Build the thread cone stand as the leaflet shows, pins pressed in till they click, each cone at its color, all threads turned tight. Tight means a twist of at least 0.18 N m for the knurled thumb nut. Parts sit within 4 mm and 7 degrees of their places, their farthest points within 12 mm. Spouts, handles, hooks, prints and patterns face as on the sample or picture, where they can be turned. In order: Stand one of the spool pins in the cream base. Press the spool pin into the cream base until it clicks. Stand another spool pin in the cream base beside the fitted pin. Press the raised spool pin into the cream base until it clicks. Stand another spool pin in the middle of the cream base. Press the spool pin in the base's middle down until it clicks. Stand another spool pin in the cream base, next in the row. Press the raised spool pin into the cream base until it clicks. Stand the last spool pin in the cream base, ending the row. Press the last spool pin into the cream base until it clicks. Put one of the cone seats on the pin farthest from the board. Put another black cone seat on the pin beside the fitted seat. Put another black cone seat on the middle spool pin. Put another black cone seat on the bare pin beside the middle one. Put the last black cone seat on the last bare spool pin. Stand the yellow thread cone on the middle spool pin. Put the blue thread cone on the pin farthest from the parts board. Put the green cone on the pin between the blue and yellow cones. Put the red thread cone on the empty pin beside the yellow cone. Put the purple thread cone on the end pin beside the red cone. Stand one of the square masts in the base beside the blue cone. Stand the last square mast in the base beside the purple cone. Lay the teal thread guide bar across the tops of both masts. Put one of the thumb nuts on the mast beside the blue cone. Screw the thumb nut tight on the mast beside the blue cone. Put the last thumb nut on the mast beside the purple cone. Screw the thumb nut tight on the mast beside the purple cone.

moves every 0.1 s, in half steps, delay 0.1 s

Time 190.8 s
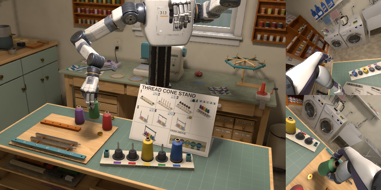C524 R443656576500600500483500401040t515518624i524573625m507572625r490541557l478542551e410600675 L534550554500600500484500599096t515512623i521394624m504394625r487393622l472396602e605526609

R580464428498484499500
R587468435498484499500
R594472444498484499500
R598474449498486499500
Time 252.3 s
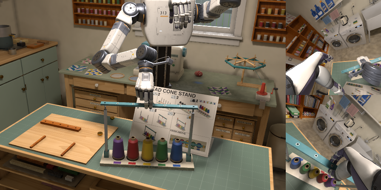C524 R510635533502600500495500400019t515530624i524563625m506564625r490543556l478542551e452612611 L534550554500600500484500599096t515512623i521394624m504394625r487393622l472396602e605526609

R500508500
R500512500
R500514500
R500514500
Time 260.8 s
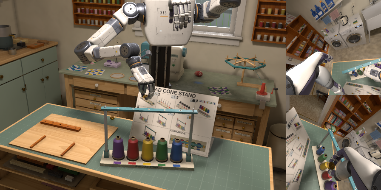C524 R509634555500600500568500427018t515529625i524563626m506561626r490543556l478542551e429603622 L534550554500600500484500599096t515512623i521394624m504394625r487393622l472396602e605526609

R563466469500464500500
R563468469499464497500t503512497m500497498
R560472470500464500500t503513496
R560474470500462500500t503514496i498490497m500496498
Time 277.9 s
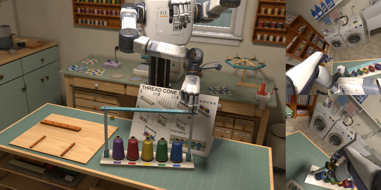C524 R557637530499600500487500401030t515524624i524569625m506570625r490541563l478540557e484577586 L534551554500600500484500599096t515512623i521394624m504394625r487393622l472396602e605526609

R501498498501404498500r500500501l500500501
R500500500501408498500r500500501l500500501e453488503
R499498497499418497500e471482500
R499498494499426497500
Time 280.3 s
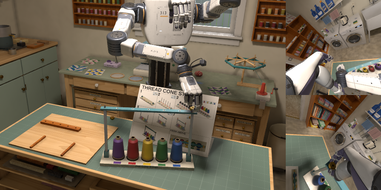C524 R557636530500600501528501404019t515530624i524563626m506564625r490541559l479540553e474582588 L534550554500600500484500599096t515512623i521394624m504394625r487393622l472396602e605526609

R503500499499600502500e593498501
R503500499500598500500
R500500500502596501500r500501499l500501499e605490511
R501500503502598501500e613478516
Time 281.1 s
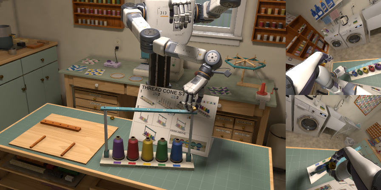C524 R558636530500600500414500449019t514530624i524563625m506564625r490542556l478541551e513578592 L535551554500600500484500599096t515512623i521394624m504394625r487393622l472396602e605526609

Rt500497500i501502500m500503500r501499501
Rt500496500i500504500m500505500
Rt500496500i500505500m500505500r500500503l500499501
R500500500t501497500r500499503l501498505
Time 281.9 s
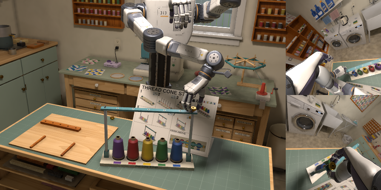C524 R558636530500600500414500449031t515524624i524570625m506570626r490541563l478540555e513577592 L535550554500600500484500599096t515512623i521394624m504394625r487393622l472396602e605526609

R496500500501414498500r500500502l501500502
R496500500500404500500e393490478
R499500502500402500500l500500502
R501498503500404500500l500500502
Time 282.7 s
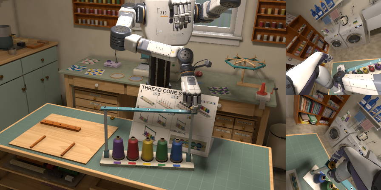C524 R557637531499600501527501404031t515524624i524570625m506570626r490541566l479539559e474574586 L535551554500600500484500599096t515512623i521394624m504394625r487393622l472396602e605527609

R499498497499420497500
R499498497501428498500
R499498497500432500500
R499500497498434499500
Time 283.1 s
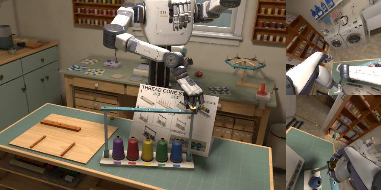C524 R557636531500600501578501437031t515524624i524570625m506570626r490541566l479539559e468573586 L534550554500600500484500599096t515512623i521394624m504394625r487393622l472396602e605526608

R501500498498434499500
R500500500500440500500
R500500500500450500500t500505500i500495500m500494500
R500502500500472500500
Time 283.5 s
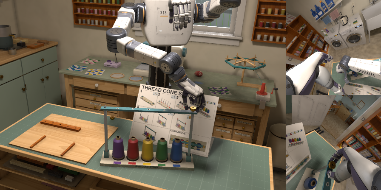C524 R556636530500600500598500479031t515524624i524570625m506570626r490541566l479539559e473578587 L534550554500600500484500599096t515512623i521394624m504394625r487393622l472396602e605526608

Rt500505500i499499500m500494500
R500500500500502500500t500504500m500494500
R498500499500508500500t500501500m500499499
R498500499500528500500t500504499i500496499m500497498e474484500
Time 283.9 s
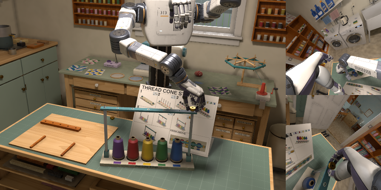C524 R557636530500600500600500491022t515529625i523567626m506564626r490541566l479539559e476579587 L535550554500600500484500599096t515512623i521394624m504394625r487393622l472396602e605526608

R500500500500548500500t501510497i500492498m500495497r500500497l500500498
R501498503500560500500t501514496i499491498m500492497l501500497
R501498503500566500500t502511497i499494499m500494498r500500497
R502498501500570500500r500500497l501501498e487480499
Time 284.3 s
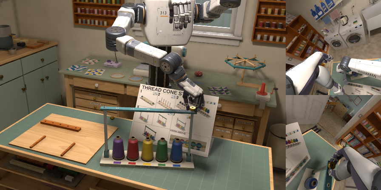C524 R557637530500600500592500462018t514530624i524565625m506563625r490541564l479539558e470575587 L534551554500600500484500599096t515512623i521394624m504394625r487393622l472396602e605526609

R502498501500572500500l501500498
R503500499500572500500t502512497m500494498r500500497l500500498
R503500499500578500500t502510497l500500498
R503500499500588500500t502511497i499494498r500501497l500500498
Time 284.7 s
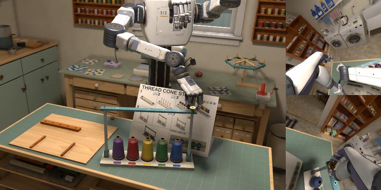C524 R557637530500600500561500421018t515530624i524565625m506563625r490540561l479540555e469572586 L534550554500600500484500599096t515512623i521394624m504394625r487393622l472396602e605526609

R503500499500596500500t502513496i499493498l500501498e560506496
R504500498500598500500t503515495i499492498m500493497r500501498l500501498
R504498498500598500500t503516495r500501498
R503500499500598500500l500501499e597508505
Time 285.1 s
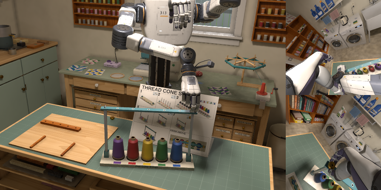C524 R557637530500600500498500400018t515531624i524565625m506563625r490541558l479541552e480573585 L534550554500600500484500599096t515512623i521394624m504394625r487393622l472396602e605526609

R500500500502598501500r499501499l500501499
R500498500502598501500
R502500501502586501500
R502500501501568503500t503514496r500501499
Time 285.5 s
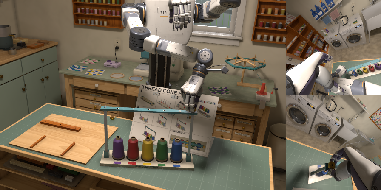C524 R557636530501600500433501426018t515531624i524565625m507563625r490542556l478542551e501576588 L535550554500600500484500599096t515512623i521394624m504394625r487393622l472396602e605526609

R502500501502542501500t501507498i499496499m500497499
R501500503500516500500t499500500i500501500m500500501r500499500
R499500502500500500500t500498500i500502500m500502500r500499501
R497500501500496500500t500496500i500504500m500504500
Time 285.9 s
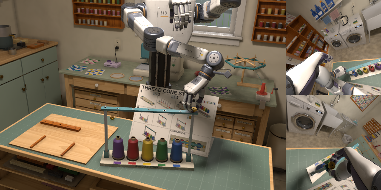C524 R558636530500600500412500453019t515530624i524565626m507563626r490543556l478542551e514576592 L535550554500600500484500599096t515512623i521394624m504394625r487393622l472396602e605526609

R498500499500482500500t500496500i500504500m500505499
R500500500500456500500e443496477
R498500499500430500500m500503500r500499504l500499501
R497500501500408500500t500499500l501498505
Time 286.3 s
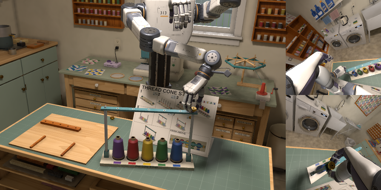C524 R558636530500600500421500439028t515525624i524570626m507568625r490542557l478542551e508576590 L535550554500600500484500599096t515512623i521394624m504394625r487393622l472396602e605526609

R497500501500394500500l500499504e385484478
R497500501501388498500t500499500r500499505l500499502
R499498502501390498500l501498503
R502500501501392498500r500500504e413490501
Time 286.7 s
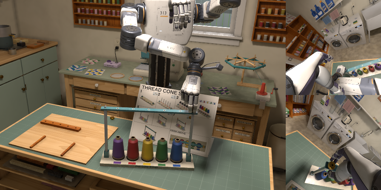C524 R557637530500600500483500401030t515525624i524570626m507570625r490540562l478540555e485573585 L534551554500600500484500599096t515512623i521394624m504394625r487393622l472396602e605527609

R501500498500398500500r500500502
R499498497500412500500l500500501e456480502
R499498497501422498500
R499498497501428498500l500501501
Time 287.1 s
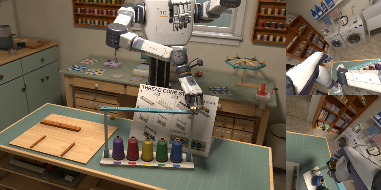C524 R557637530499600500554501416031t515524624i524570626m507570625r490540565l479538558e471571586 L534550554500600500484500599096t515512623i521394624m504394625r487393622l472396602e605527609

R499500497499432497500
R501500498499434497500l500501501
R501500498500436500500
R501500498500438500500
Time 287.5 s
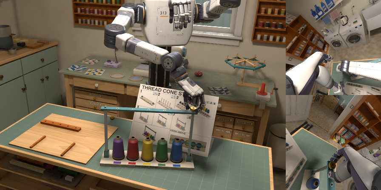C524 R557636530500600500588500453031t515524624i524570626m507570625r490540566l479539559e469573586 L534550554500600500484500599096t515512623i521394624m504394625r487393622l472396602e605526609

R500500500500448500500t500504500i500494500m500495500
hold
R500500500498494499500t500504500i500494500m500495500
R500500500498502499500t500504500i500495500m500495500
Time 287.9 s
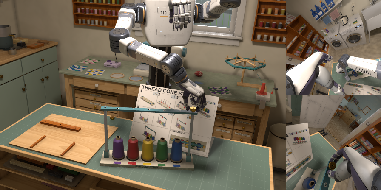C524 R557636530500600500599500486024t515527624i524566626m507566625r490540566l478539559e475577586 L535551554500600500484500599096t515512623i521394624m504394625r487393622l472396602e605526609

R499500502500512500500t501501500i499498500m500499500e492490497
R499500502500536500500t501507498i499496498m499497498r500500499l500500499
R498500499500558500500t502514496i499493497m499494497r500500497l501500497
R500500500500566500500t502517495i499492497m499493497
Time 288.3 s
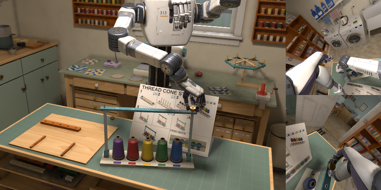C524 R557636530500600500597500475021t514528624i524563626m506564625r490540565l478539559e472576586 L534550554500600500484500599096t515512623i521394624m504394625r487393622l472396602e605526609

R502500501500568500500i498491497m500493497r500500497l501501497e483482501
R501500503500572500500r500500497e492516505
R502500501500580500500t504515496l500500498e505550510
R501500498500588500500m500493498r500500497l500500498e524558511
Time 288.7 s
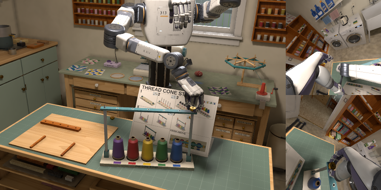C524 R557637530500600500573500431018t513530624i524563625m506563625r490540561l479540555e468573586 L534550554500600500484500599096t515512623i521394624m504394625r487393622l472396602e605526609

R501498498500598500500
R501498498500606500500r500501497l500501498
R501500498500610500500
R503500499500612500500e604498501
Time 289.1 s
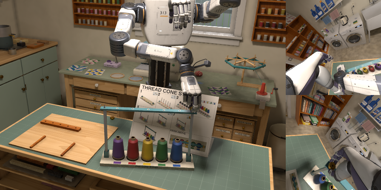C524 R557637530500600500511500401018t514529624i524563625m506563625r490540558l479540553e477582588 L534551554500600500484500599096t515512623i521394624m504394625r487393622l472396602e605526609

R503500499501612503500t502516495r500501499l500501499
R502500501501610503500e626482515
R501500503502596501500e615472517
R499500502502576501500t503515496i499491498r500501499e597468520
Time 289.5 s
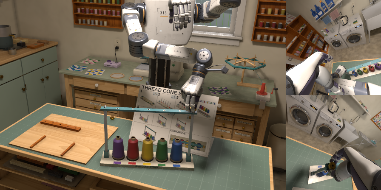C524 R558637530501600500435500424018t514530624i524563625m506563625r490541557l478542551e500581589 L535550554500600500484500599096t515512623i521394624m504394625r487393622l472396602e605526609

R499500502502546501500t502507498i499496499m500497499
Rt500499500i500501500m500501500r500499500
Rt500498500i500502500m500502500r500499501
Rt500496500i500504500m500504500
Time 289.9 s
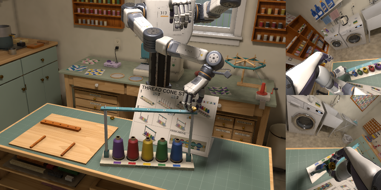C524 R558637530500600500412500453020t514528624i524564625m506564625r490542556l478542551e514577592 L535550554500600500484500599096t515512623i521394624m504394625r487393622l472396602e605526609

R500500500i500504500m500504500
hold
Ri500502500m500503500r500500503l500500502
Rt501499500m500502500r500499504l500498505
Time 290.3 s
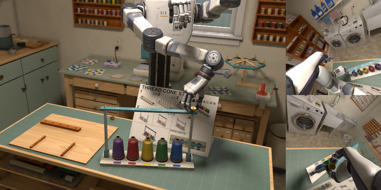C524 R557637530500600500412500452028t514525624i524568625m506568625r490541557l478542551e514577592 L534550554500600500484500599096t515512623i521394624m504394625r487393622l472396602e605526609

R500500500500494500500l500499503
R500500500500474500500r500500505l501498505
R498500499500450500500e431498477
R496500500500426500500r499501503
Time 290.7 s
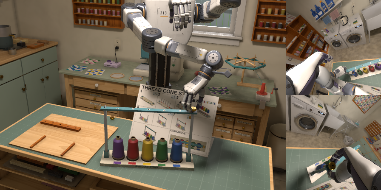C524 R558636530500600500416500445030t515524624i524569625m506570625r491540562l478540556e511578591 L535550554500600500484500599096t515512623i521394624m504394625r487393622l472396602e605526609

R497500501500410500500r499500502l500500502
R499500502500406500500l500500501e397492483
R499498502501406498500
R499498502501404498500e406486494
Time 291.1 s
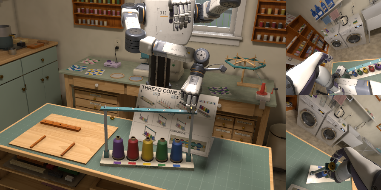C524 R557637530499600500463500407030t515524624i524569625m506570625r490540566l479539560e491577586 L534550554500600500484500599096t515512623i521394624m504394625r487393622l472396602e605526609

R499500502499404497500
R498500499501404498500
R498500499501406498500e445490505
R499498497499416497500e467480500
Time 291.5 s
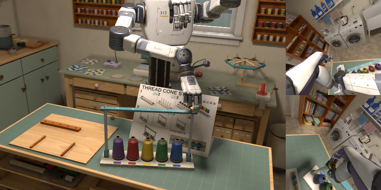C524 R557637531499600501533501406030t515524624i524569625m506570625r490540566l479539560e473575586 L535550554500600500484500599096t515512623i521394624m504394625r487393622l472396602e605526609

R500498496499426497500
R501500498500428500500
R501500498500430500500
R499500497500430500500
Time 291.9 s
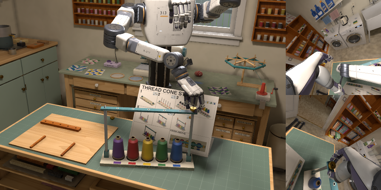C524 R557636531499600500580501440030t515524624i524569625m506570625r490540566l479539560e468573586 L534550554500600500484500599096t515512623i521394624m504394625r487393622l472396602e605526609

R498500499499436497500
R500500500499444497500i500499500m500499500
R500500500500464500500t500509501i500495500m500495500
Ri500495500
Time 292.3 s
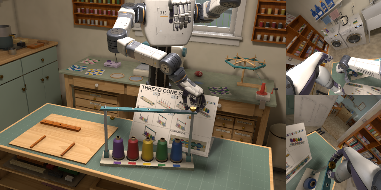C524 R557636530501600500598499482030t515524624i524569625m506570625r490540566l479539560e473578587 L534551554500600500484500599096t515512623i521394624m504394625r487393622l472396602e605526609

R500500500499500502500t500504500i500495500m500495500
R500500500499504502500t501502499i500499499m500499499
R500500500500520500500t501509497i499496498m500497498r500500499l500500499
R498500499500546500500t502516495i499494498m500494497r500500497l501500497e468478498
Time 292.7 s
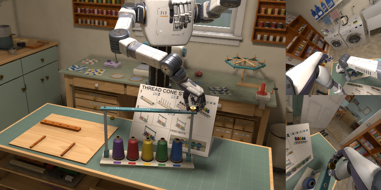C524 R557636530500600500599500487021t514529625i524565626m506566625r490540566l479539560e475578587 L535550554500600500484500599096t515512623i521394624m504394625r487393622l472396602e605526609

R499500502500562500500t502518494i498492498m500493497
R499500502500568500500t503516495i498491498r500500497l501501497
R502498501500570500500m499492498r500500497e489480498
R502500501500572500500l500500498
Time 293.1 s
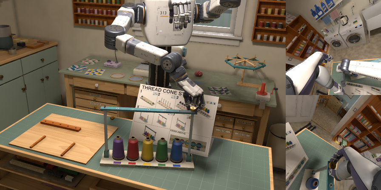C524 R557637530499600500586501449018t514532624i524565625m507565624r490540562l479539556e469573586 L534551554500600500484500599096t515512623i521394624m504394625r487393622l472396602e605526609

R502500501500574500500r500501497l500500498
R501500498500578500500
R501500498500588500500r500501497l500501498
R501500498500600500500e565504495
